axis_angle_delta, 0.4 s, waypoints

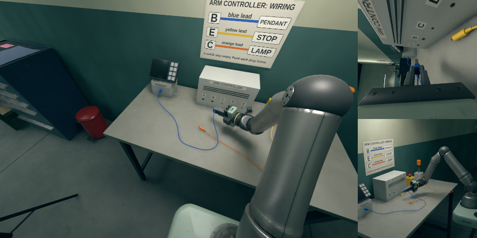R 605 158 91, 49 84 -25, 9 -33 -94, 13. Base. Camera 7 176 630, 64 22 -74, 32 -95 0

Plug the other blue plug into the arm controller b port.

position: 3.1 2.7 -1.8; rotation: 0.94 0.24 -0.23 16.3; gripper: 0.0
base: 0.0 0.0 0.0
